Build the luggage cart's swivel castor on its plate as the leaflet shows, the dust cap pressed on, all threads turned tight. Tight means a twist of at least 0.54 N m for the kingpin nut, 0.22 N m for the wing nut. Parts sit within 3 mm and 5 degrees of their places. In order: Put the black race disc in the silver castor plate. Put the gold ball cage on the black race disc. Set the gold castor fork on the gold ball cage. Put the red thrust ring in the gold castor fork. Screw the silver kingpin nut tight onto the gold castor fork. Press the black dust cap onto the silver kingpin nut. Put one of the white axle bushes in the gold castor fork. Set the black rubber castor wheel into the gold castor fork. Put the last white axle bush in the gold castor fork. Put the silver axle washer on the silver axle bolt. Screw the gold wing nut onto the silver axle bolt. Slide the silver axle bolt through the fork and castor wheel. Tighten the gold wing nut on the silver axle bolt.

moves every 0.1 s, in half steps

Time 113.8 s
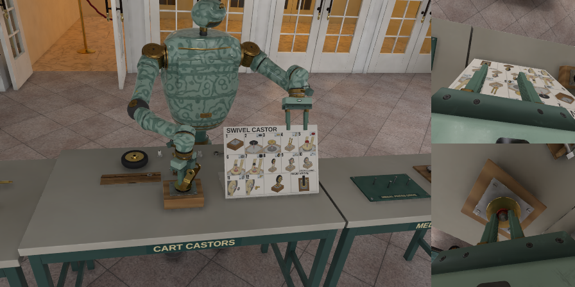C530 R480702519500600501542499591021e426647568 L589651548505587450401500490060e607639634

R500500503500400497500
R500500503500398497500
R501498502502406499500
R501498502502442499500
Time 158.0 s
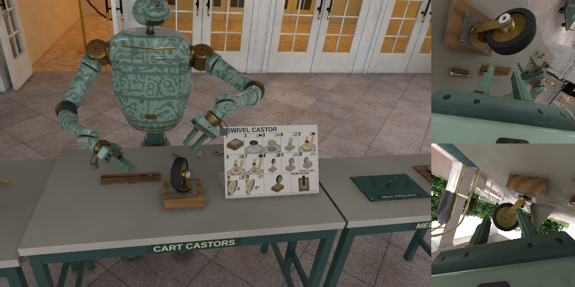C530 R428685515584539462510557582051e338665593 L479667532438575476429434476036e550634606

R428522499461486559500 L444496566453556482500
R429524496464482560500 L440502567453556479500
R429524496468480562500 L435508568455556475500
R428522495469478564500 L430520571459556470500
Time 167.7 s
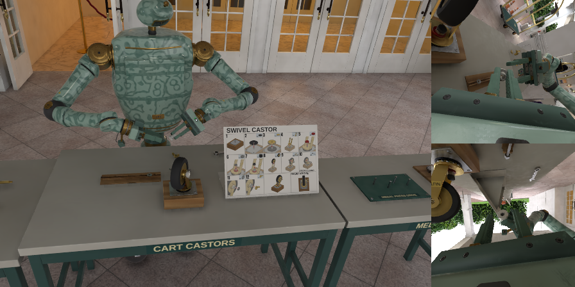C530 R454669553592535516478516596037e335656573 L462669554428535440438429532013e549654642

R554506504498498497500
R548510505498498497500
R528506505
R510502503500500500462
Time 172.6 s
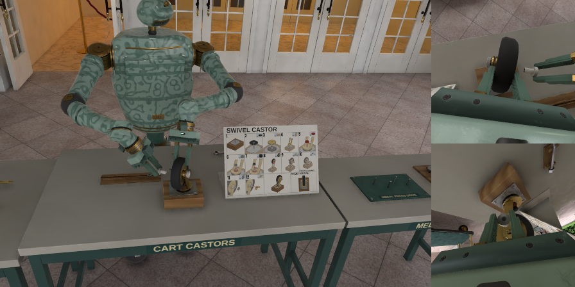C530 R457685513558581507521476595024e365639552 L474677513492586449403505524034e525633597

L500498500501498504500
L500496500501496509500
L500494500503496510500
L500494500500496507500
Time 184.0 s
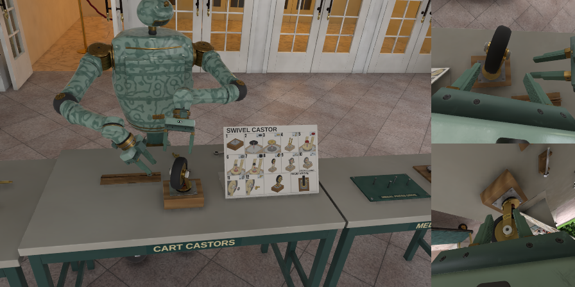C530 R450682515560580507521476595040e357639553 L468672524495583444400498505088e529632599

L427592515489462508500
L428600512488456511500
L433594513490452517500
L453576513497446524500
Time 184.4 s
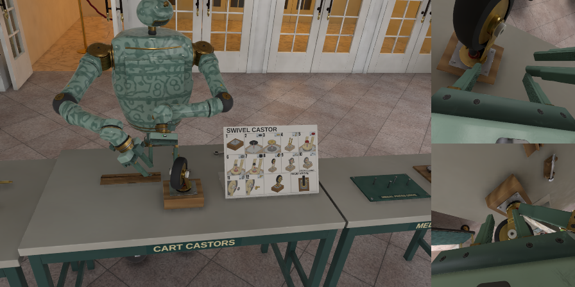C530 R447685514557582505522479595037e356639554 L454690527506578437406484471086e515646597

L478552513508442529500
L516504508518440532500
L541468520527442535500
L553470536534444535500
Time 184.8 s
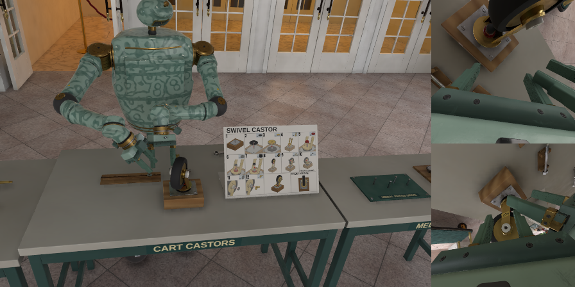C530 R452680516562578507520475595041e357639553 L455691531508589455432472432090e509652598

L568482548539442531500
L582500560543440526500
L557520580550448526460
L556532590554452518460
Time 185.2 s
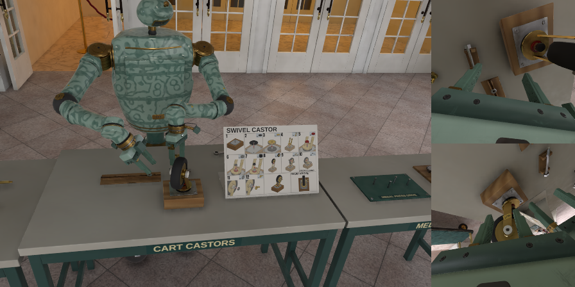C530 R450682515560580507521476595040e357639553 L470693546502600491470492405067e517652602

L558540596558454513460
L554542594556458507480
L547538580550466501500
L533538550533480499500
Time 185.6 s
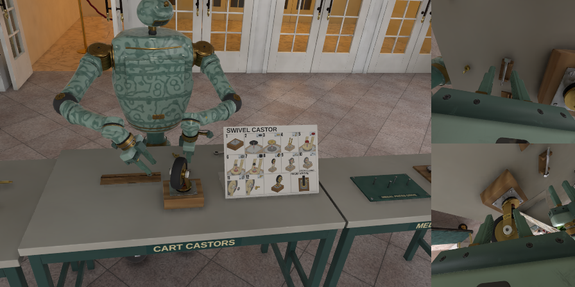C530 R450682515560580507521476595040e357639553 L480703564496596528498528404032e526650606

L522534524516490498500
L509520509507496500500
hold
hold
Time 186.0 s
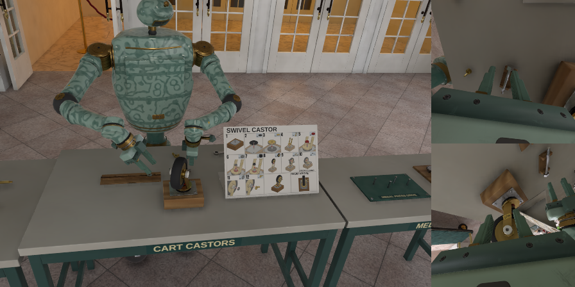C530 R450682515560580507521476595040e357639553 L482707565495594533501533406032e526652607

L501502502500500500496
L500516500
L499532498499502498500
L497540500
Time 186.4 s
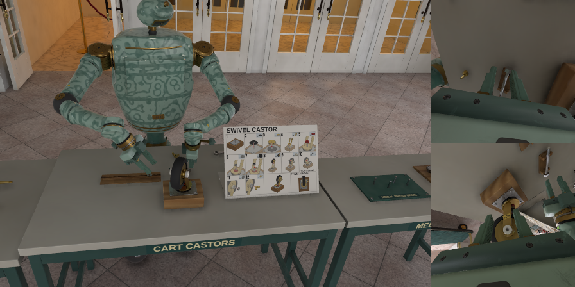C530 R450682515560580507521476595040e357639553 L482712565496594533500533406028e524653607

L499542498
L500540500
L498534501
L498520501
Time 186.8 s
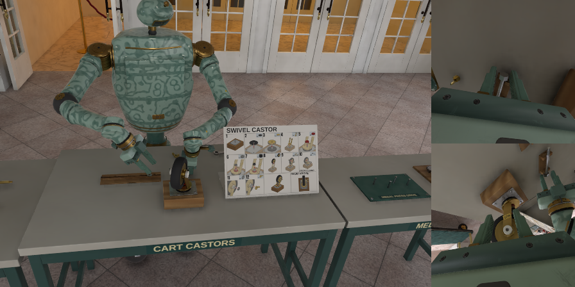C530 R450682515560580507521476595040e357639553 L481720565496594533500533406028e521658609

L500506500500500500472
hold
L500500500
hold
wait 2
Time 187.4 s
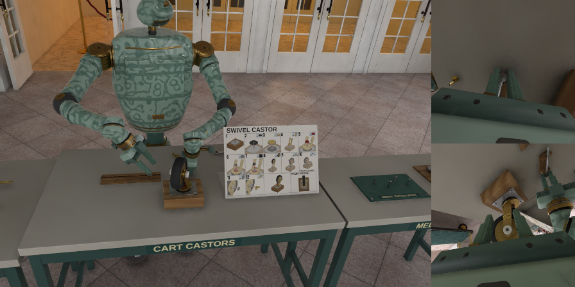C530 R450682515560580507521476595040e357639553 L481720565496594533500533406015e520658609

R493498497496502498500 L500472503
R492496496493504493500 L502444499497500500500e520480493
R508492494484506484500 L507430485489504495500e522472489
R529490489478508476500 L515426470480506489500
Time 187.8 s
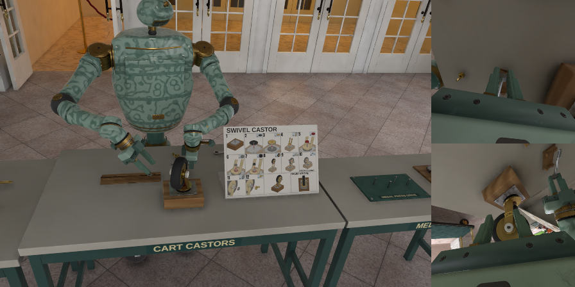C530 R450681514565576500522481596040e353641555 L482711563498596529499529404015e524654608

R536484492477508465500 L525416448468512483500
R534480496478506459500 L535404431458516478500
R528490495485504469500 L537398425453520475500
R527502493492502481500 L538396422450522471500e512466489
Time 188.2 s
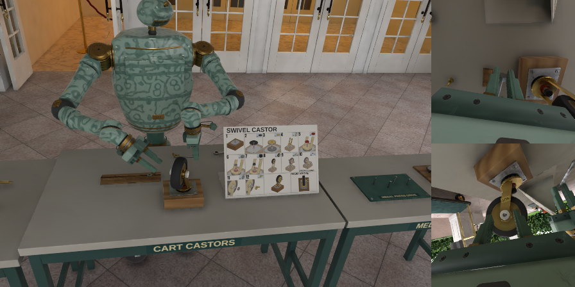C530 R457678513581558488522488597040e351649560 L488693552513599504492505400015e529644604

R518504495 L538396419450522471500e506474491
R507500500500502497500 L538396419453522472500e507478493
L537394420454524473500
R498500501 L535394421457526474500
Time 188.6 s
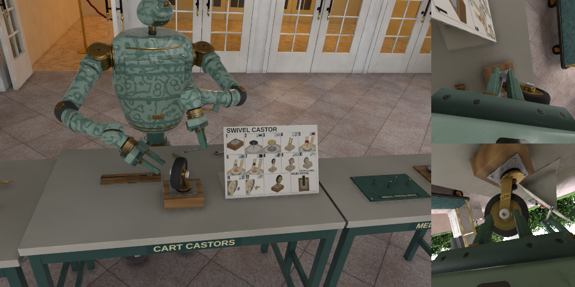C530 R460678512584553487523489597040e353651560 L498668532531587461470470409015e530639602

L534398420461526479500
L535408421466524487500
L535446431482520505500
L531492444499514523500
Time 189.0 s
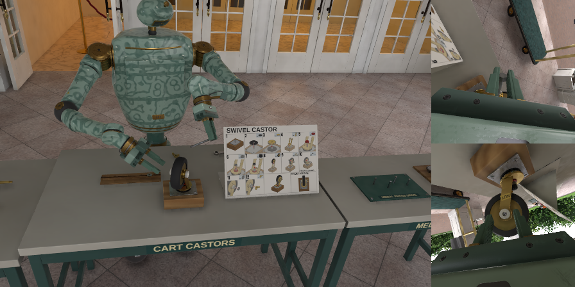C530 R460678512584553486523489597040e353651560 L505650515529573438453454425015e533633602

L530548459518506539500
L529588475533498550500
L524604485537492552500
L519602492535490549500
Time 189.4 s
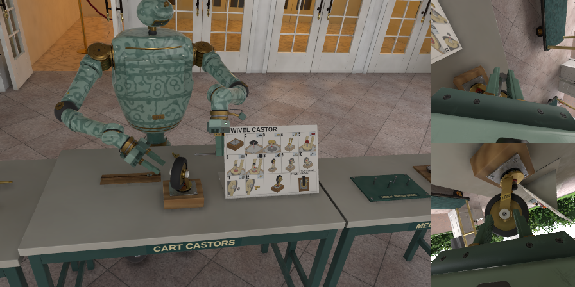C530 R460679512584553486523489597040e353651560 L511662508506587451465456417015e531634600

L510582497524492534500
L504558502514494520500
L502532503
hold
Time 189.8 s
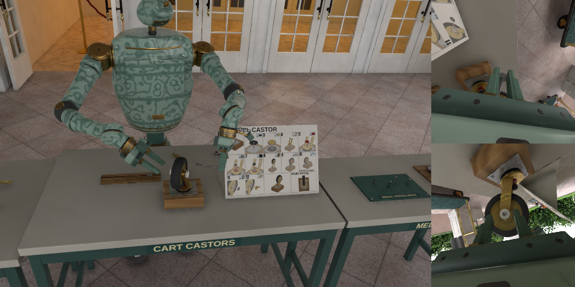C530 R460679512584553486523489597040e353651560 L513678507489593465479463409015e526636598

hold
hold
R519502499500498497497 L493510490
R538506495502498496500 L488522479
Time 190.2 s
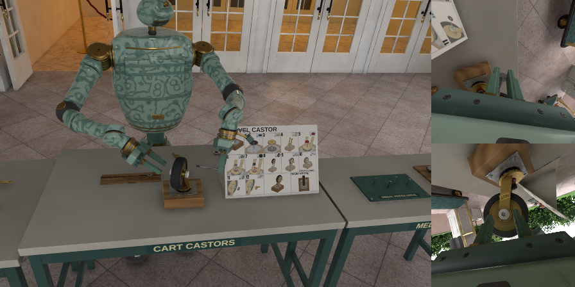C530 R462679512585552488522488597037e354651560 L513679506489593465479463409015e525636597

R541512493503498498500 L486526473
R537514493 L485526472
R523508498 L479520481
R507502500 L476512490
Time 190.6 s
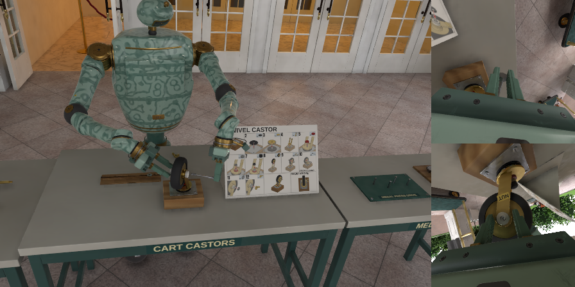C530 R469681511585552489521486597037e363653559 L509685500489593465479463409015e517634593

R500500500 L485504496
L494500499
hold
R500498503500500500463
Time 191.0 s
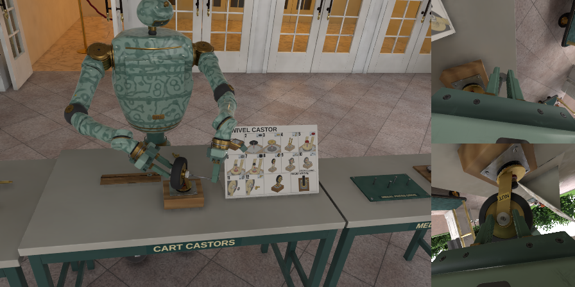C530 R469682510585552489521486597037e363653559 L507685500489593465479463409015e515634592

hold
hold
hold
hold
L492498503
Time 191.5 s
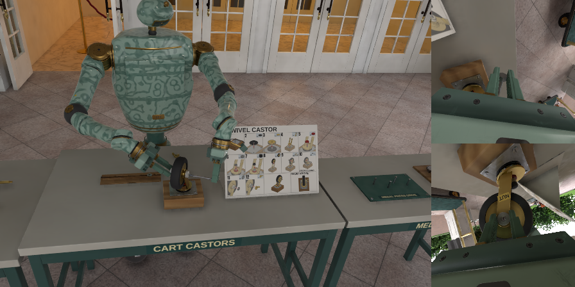C530 R469682511585552489521486597024e363653559 L507685500489593465479463409015e515634592

L486498505
L485498506
L486498505
hold
